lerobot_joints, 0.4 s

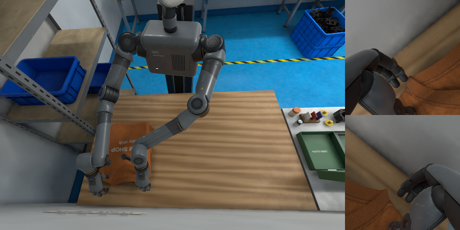R joints 52 28 -36 47 47 -57 7, 748 -260 51, -13 -3 -99, 97 18 -13, 45, tips 16 15 123, 26 77 125, 6 77 125, -15 77 121. L joints 73 10 -84 53 51 -63 79, 684 -57 53, -13 -2 -99, -98 -16 14, 45, tips 16 -16 123, 26 -77 125, 6 -77 125, -15 -77 121. Torso joints 640. Base. Camera 741 186 957, -46 -16 -87, -19 98 -8
{"right_j1.pos": 52.4, "right_j2.pos": 28.4, "right_j3.pos": -35.6, "right_j4.pos": 47.4, "right_j5.pos": 46.7, "right_j6.pos": -57.2, "right_j7.pos": 6.8, "right_grip.pos": 47, "right_thumb_x.pos": 16.0, "right_thumb_y.pos": 15.4, "right_thumb_z.pos": 123.3, "right_index_x.pos": 26.3, "right_index_y.pos": 76.8, "right_index_z.pos": 124.6, "right_middle_x.pos": 5.6, "right_middle_y.pos": 77.1, "right_middle_z.pos": 124.7, "right_ring_x.pos": -15.3, "right_ring_y.pos": 76.8, "right_ring_z.pos": 121.4, "left_j1.pos": 73.0, "left_j2.pos": 10.4, "left_j3.pos": -84.3, "left_j4.pos": 53.0, "left_j5.pos": 50.8, "left_j6.pos": -62.7, "left_j7.pos": 79.4, "left_grip.pos": 46, "left_thumb_x.pos": 15.8, "left_thumb_y.pos": -15.7, "left_thumb_z.pos": 123.1, "left_index_x.pos": 26.2, "left_index_y.pos": -76.7, "left_index_z.pos": 124.8, "left_middle_x.pos": 5.6, "left_middle_y.pos": -76.8, "left_middle_z.pos": 124.7, "left_ring_x.pos": -15.3, "left_ring_y.pos": -77.2, "left_ring_z.pos": 120.9, "t1.pos": 640.4, "forward.pos": 0.0, "left.pos": 0.0, "turn_left.pos": 0.0}

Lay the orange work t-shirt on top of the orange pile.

{"right_j1.pos": 52.4, "right_j2.pos": 28.1, "right_j3.pos": -35.6, "right_j4.pos": 46.5, "right_j5.pos": 46.9, "right_j6.pos": -56.4, "right_j7.pos": 6.5, "right_grip.pos": 43, "right_thumb_x.pos": 18.3, "right_thumb_y.pos": 19.5, "right_thumb_z.pos": 124.4, "right_index_x.pos": 26.0, "right_index_y.pos": 76.1, "right_index_z.pos": 124.5, "right_middle_x.pos": 5.6, "right_middle_y.pos": 76.3, "right_middle_z.pos": 124.6, "right_ring_x.pos": -14.9, "right_ring_y.pos": 76.6, "right_ring_z.pos": 121.4, "left_j1.pos": 72.8, "left_j2.pos": 10.1, "left_j3.pos": -84.6, "left_j4.pos": 52.6, "left_j5.pos": 50.3, "left_j6.pos": -62.4, "left_j7.pos": 79.7, "left_grip.pos": 43, "left_thumb_x.pos": 18.9, "left_thumb_y.pos": -18.2, "left_thumb_z.pos": 124.3, "left_index_x.pos": 26.2, "left_index_y.pos": -76.8, "left_index_z.pos": 124.8, "left_middle_x.pos": 5.6, "left_middle_y.pos": -77.1, "left_middle_z.pos": 124.7, "left_ring_x.pos": -15.1, "left_ring_y.pos": -77.0, "left_ring_z.pos": 120.9, "t1.pos": 639.4, "forward.pos": -0.1, "left.pos": 0.0, "turn_left.pos": 0.0}
